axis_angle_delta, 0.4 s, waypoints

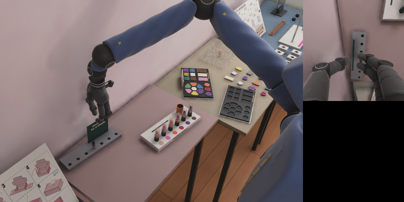R 861 40 173, 8 0 -100, -97 21 -7, 19, tips 0 -22 176, 15 21 178, -15 20 178. Camera 105 819 1211, 39 -64 -66, -83 -56 4

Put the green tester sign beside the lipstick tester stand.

position: 0.4 -0.2 -4.3; rotation: -0.44 0.37 0.82 1.9; gripper: 2.0; thumb: 0.0 0.0 0.0; index: 0.0 0.0 0.0; middle: 0.0 0.0 0.0
